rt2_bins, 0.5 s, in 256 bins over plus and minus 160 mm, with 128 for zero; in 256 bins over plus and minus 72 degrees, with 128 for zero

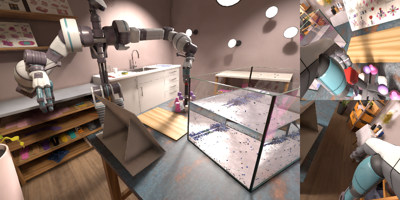R 447 -362 251, 0 0 -100, 100 0 0, 119, tips 21 -14 152, 30 130 154, 6 130 155. L 463 524 238, -1 0 -100, -72 70 1, 58, tips 21 -19 154, 30 -97 154, 6 -97 155. Camera 1262 -199 470, -84 42 -34, 47 88 -7

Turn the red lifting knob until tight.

0 128 128 128 128 128 128 0 128 128 128 128 128 128 128 128 128 128 127 128 128 128 174 131 128 128 128 128 128 128 128 128 128
